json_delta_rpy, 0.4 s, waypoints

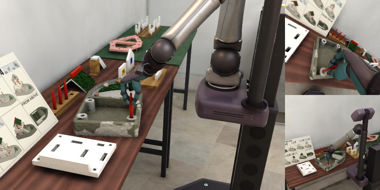R 373 253 131, 0 -1 -100, 97 -24 0, 5, tips 16 36 124, 24 56 125, 5 56 124, -10 43 56, -22 42 51. Camera 50 1208 635, 25 -87 -43, -96 -29 1

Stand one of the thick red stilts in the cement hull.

{"arm": {"position": {"x": -1.1, "y": -0.2, "z": -9.8}, "rotation": {"roll": -0.1, "pitch": 0.1, "yaw": 0.0}, "grip": 0.00, "thumb": {"thumb_x": -0.5, "thumb_y": 10.3, "thumb_z": -3.2}, "index": {"index_x": -1.0, "index_y": -3.0, "index_z": 0.0}, "middle": {"middle_x": -0.1, "middle_y": -6.5, "middle_z": -3.0}, "ring": {"ring_x": -0.1, "ring_y": 0.1, "ring_z": 0.0}, "little": {"little_x": 0.5, "little_y": 0.0, "little_z": 0.4}}}
